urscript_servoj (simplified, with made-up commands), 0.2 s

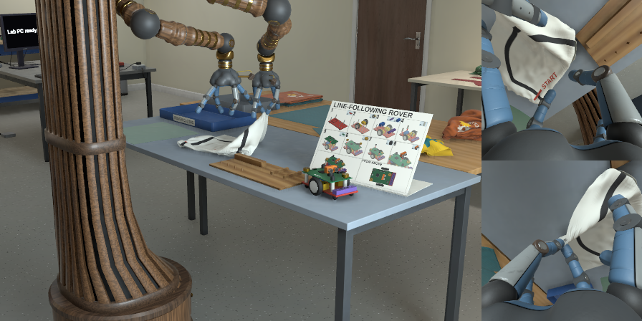R joints 35 76 -112 88 75 -68 -51, 688 -151 948, 0 0 -100, -35 94 0, 0, tips 0 -6 179, 116 0 177, 0 10 180, -116 0 177. L joints -97 69 107 103 -65 -79 78, 474 -135 974, 0 0 -100, 0 -100 0, 44, tips 0 32 179, 146 0 158, 0 -32 179, -146 0 157. Torso joints 545. Base. Camera -1117 -2145 1467, 62 74 -27, 77 -64 -1
right: servoj([0.6027, 1.3213, -1.9572, 1.5397, 1.3082, -1.1916, -0.8853])
right: rq_move(255)
right: set_thumb([0.000, -0.006, 0.179])
right: set_index([0.116, 0.000, 0.177])
right: set_middle([0.000, 0.010, 0.180])
right: set_ring([-0.116, 0.000, 0.177])
left: servoj([-1.6989, 1.2050, 1.8667, 1.8048, -1.1329, -1.3832, 1.3637])
left: rq_move(197)
left: set_thumb([0.000, 0.032, 0.179])
left: set_index([0.146, 0.000, 0.158])
left: set_middle([0.000, -0.032, 0.179])
left: set_ring([-0.146, 0.000, 0.157])
set_torso([0.545])
set_base([0.000, 0.000, 0.0000])

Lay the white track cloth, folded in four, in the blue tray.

right: servoj([0.6021, 1.3213, -1.9569, 1.5388, 1.3085, -1.1916, -0.8864])
right: set_thumb([0.000, 0.019, 0.162])
right: set_middle([0.000, -0.026, 0.152])
left: servoj([-1.6771, 1.1899, 1.8721, 1.8546, -1.1117, -1.4072, 1.2937])
left: set_thumb([0.000, 0.033, 0.179])
set_base([0.000, 0.000, -0.0001])
